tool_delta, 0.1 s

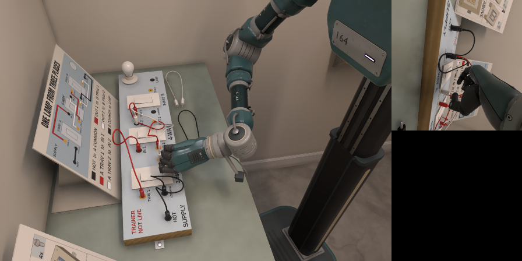R -72 704 568, -62 52 59, -71 -6 -70, 12, tips 17 28 107, 18 67 108, 6 43 74, -10 40 66, -22 39 59. Base. Camera 787, 1 72 69, 100 -1 0

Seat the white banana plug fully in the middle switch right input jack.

R493501489500507500499t500500500i500500500m500500500r500500500l500500500
